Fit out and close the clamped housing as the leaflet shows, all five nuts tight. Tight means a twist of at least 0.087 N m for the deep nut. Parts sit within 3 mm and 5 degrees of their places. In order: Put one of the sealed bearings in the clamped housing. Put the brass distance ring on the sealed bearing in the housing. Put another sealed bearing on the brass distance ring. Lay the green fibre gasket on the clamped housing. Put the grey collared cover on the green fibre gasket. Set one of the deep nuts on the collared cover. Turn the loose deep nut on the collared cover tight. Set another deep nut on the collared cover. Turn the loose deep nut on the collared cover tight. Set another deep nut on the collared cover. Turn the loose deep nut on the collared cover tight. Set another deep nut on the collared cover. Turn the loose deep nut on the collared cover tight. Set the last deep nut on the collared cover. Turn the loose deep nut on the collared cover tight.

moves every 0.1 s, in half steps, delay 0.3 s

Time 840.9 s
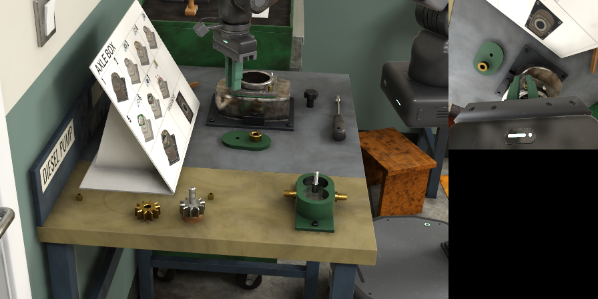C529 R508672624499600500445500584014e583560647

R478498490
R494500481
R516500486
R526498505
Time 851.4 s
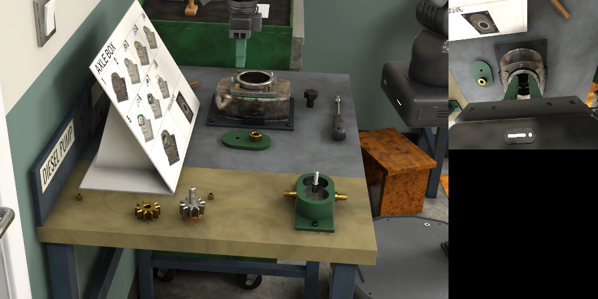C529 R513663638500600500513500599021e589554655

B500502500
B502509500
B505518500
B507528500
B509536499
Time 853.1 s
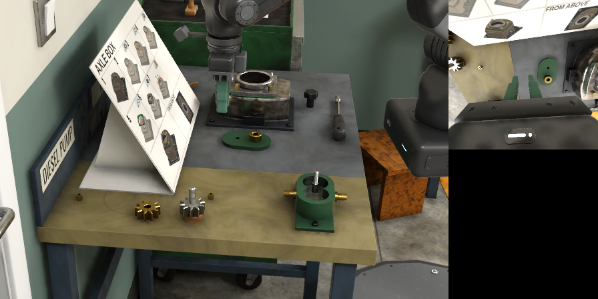C529 R501663569500600500514500599021e576554583

B510540499
B508532499
B505523500
B503514500
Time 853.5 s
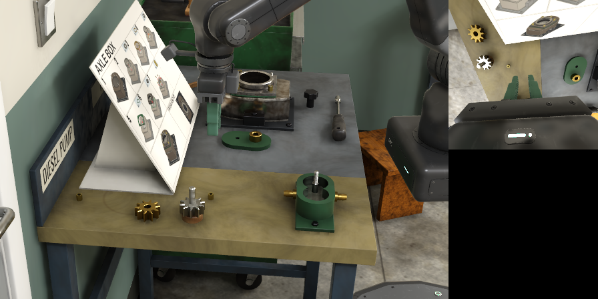C529 R496663547500600500514500599021e572554562

hold
hold
hold
hold
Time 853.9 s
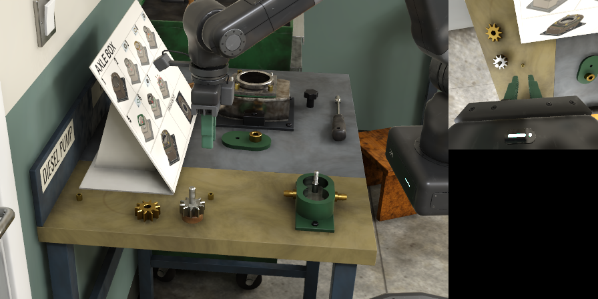C529 R495663538500600500514500599021e571553555

hold
hold
hold
R502514502
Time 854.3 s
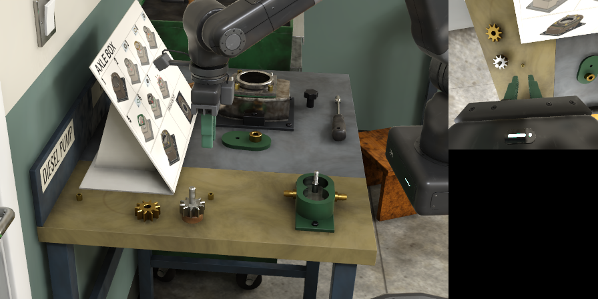C529 R495663538500600500514500599021e571554555

R502534502
R502558502500498500500
R502570500
R502564500
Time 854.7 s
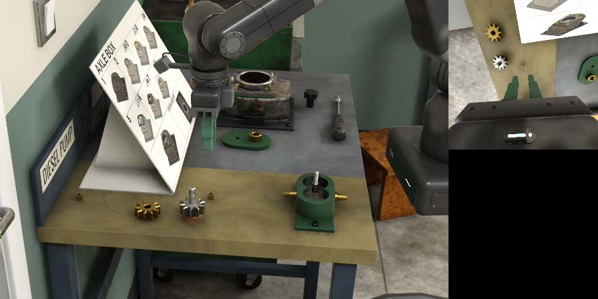C529 R495666538500600500514500599021e569555554

R504548501
R504526501
R502510502
hold
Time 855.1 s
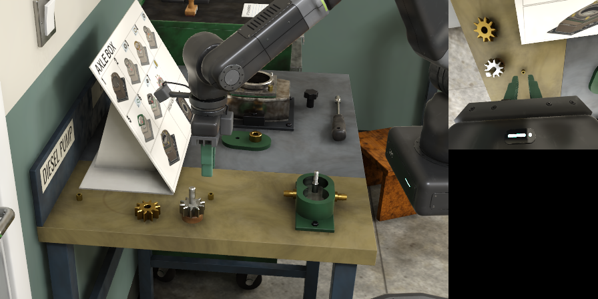C529 R495681538501600500513500599021e563560551

hold
hold
R502514502
R502530502500498502500
R502538502
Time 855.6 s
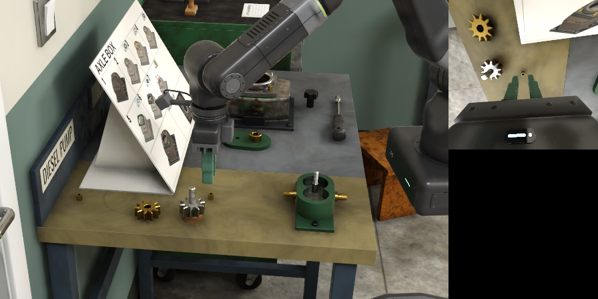C529 R495682538500600500513500599021e563561551

R502536502
R502530502
R502518500
R502508502
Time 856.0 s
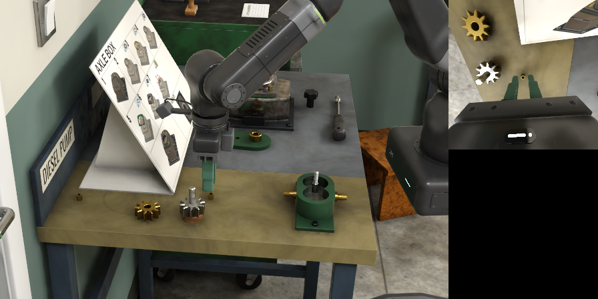C529 R496690538500600501512499599021e559564549

hold
hold
R502498500498500500479
hold
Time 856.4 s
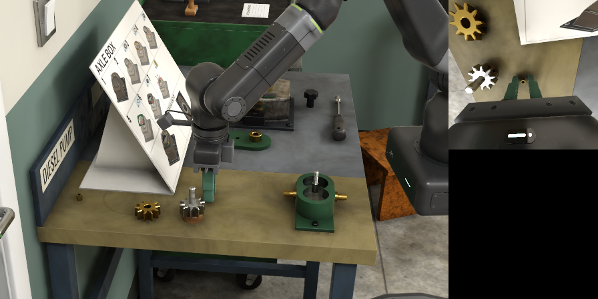C529 R496692538500600500512500599021e558566549

hold
R500498502
hold
hold
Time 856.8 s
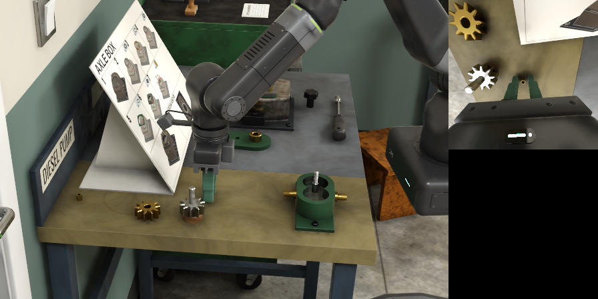C529 R496692538500600500512500599009e558566549

R502496502
R502482502
R502464502
R502434502
R501410506
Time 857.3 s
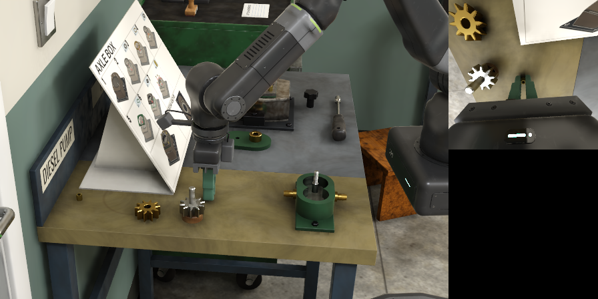C529 R496692538500600500512500599009e559565549

R505398522
R507404543502502498500
R509426570502504498500
R511454592500504500500
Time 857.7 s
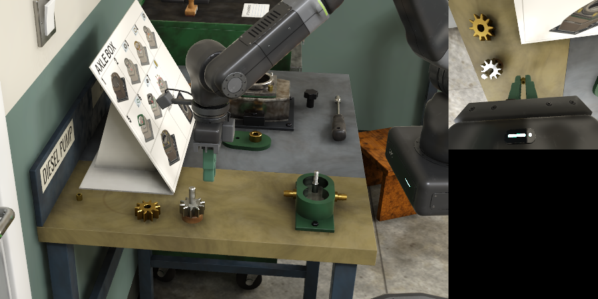C529 R496676539499600500512500599009e567556554

R514478605500504500500
R515492609500504500500
R515498611500504500500
R513498612
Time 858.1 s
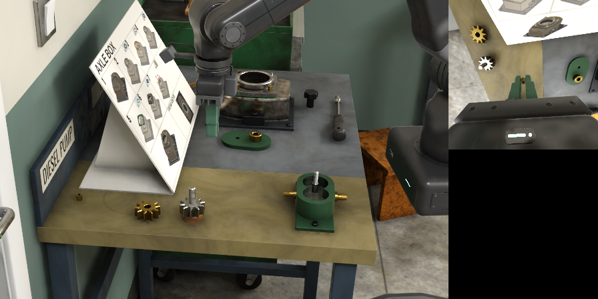C529 R497662556500600500515500599009e573550564

R515500611502504500500
R515500609502504500500
R515498609502504500500
R515498609502504500500
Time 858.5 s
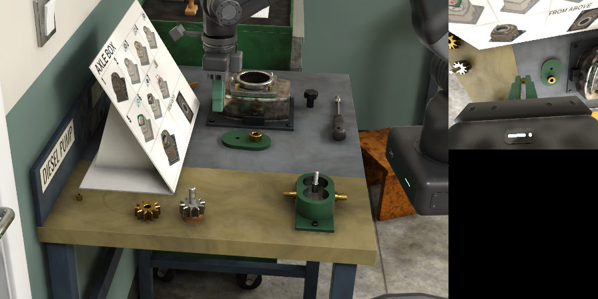C529 R500662583500600499518501598009e574548575

R515498609500504502500
R515500609500504502500
R514500607502504500500
R513500601
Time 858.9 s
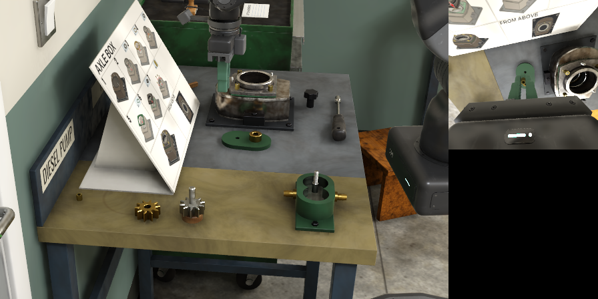C529 R503662605500600500520500598009e574548585

R512504585
R510506567
R508508545
R506510527
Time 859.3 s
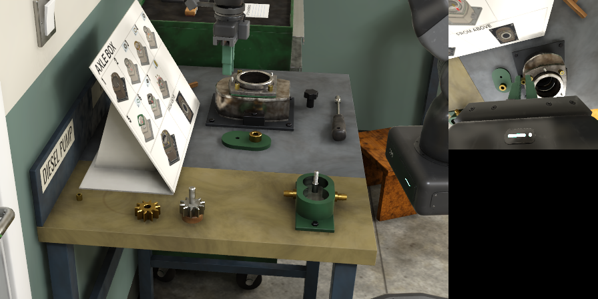C529 R506663630500600500522500597009e573550595

R502506512
R501502504
R502500500
hold
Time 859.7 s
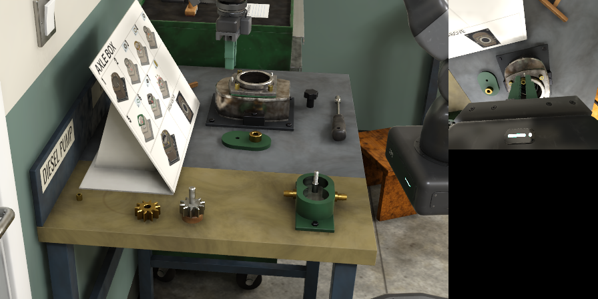C529 R506665637500600500523500597009e571552599

hold
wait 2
R501498496
hold
hold
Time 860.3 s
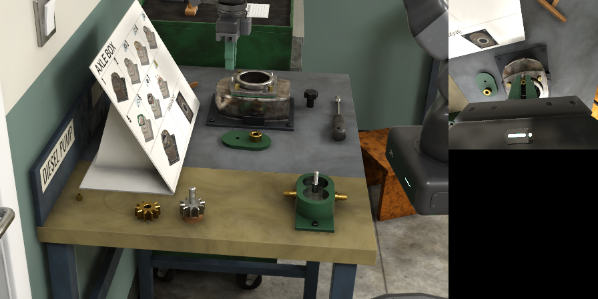C529 R506665638500600500522500597009e571552599

hold
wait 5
R505510497
R507520496
R505522497
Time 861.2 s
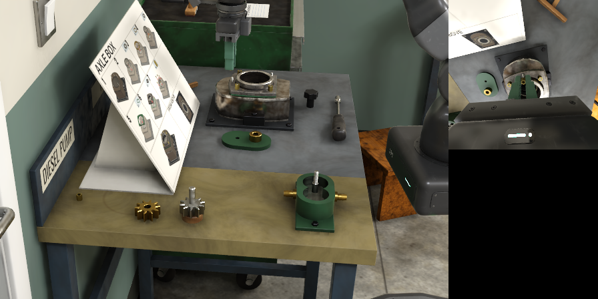C529 R506665637500600500522500597009e571552599

R502520498
R502516500
R502512500
hold
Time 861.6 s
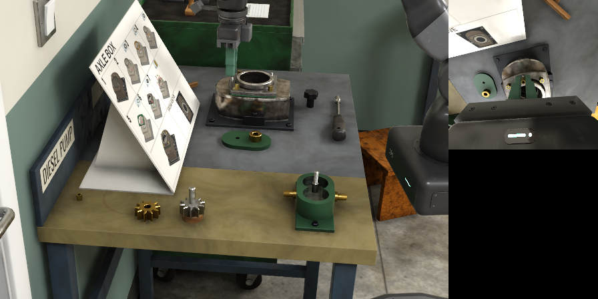C529 R507670637500600500522500597009e569553599

R502500498
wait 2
R502500498500502500510
R502500498500502500504
hold
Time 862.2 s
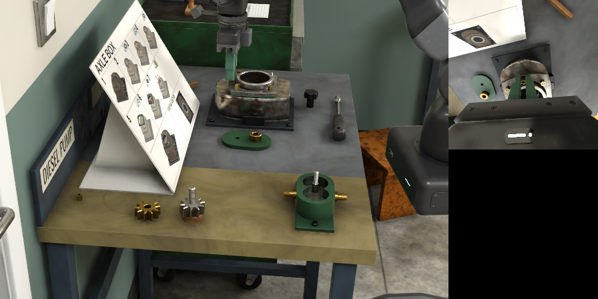C529 R507671637500600500523500597009e568554600

hold
hold
hold
hold
